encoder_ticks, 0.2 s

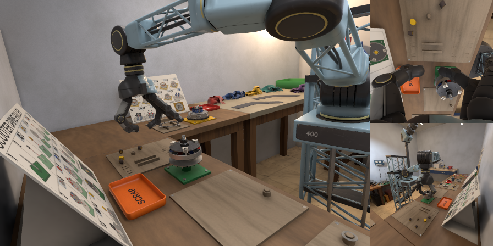R joints -8 65 -88 94 64 87 106, 593 -430 126, -2 1 -100, -98 19 2, 30, tips 0 -28 158, 30 123 158, 0 26 160, -30 124 157. Torso joints 389. Base. Camera 950 186 321, -64 -73 -26, -73 67 -9
1954,2785,1048,3118,2778,3038,3257,30,0,-28,158,30,123,158,0,26,160,-30,124,157,389,0,0,2048

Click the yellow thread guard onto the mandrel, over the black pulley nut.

2032,2820,1088,3041,2818,3026,3268,30,0,-28,158,30,124,157,0,26,160,-30,125,158,391,0,0,2048
